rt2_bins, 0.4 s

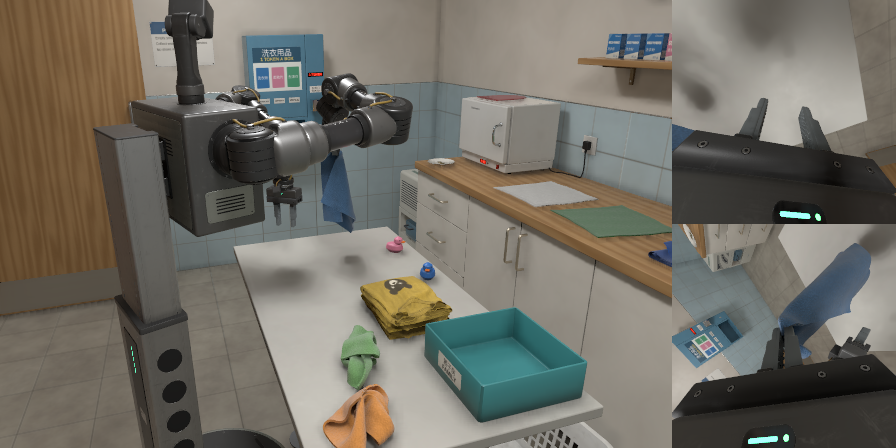R 563 124 1183, 44 55 -71, -53 -48 -70, 4. L 420 219 942, 0 -1 -100, -51 86 -1, 44. Base. Camera -433 -1229 1533, 56 76 -34, 80 -60 -2

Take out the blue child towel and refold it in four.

0 128 128 128 128 128 128 255 131 125 132 115 130 145 152 128 128 128
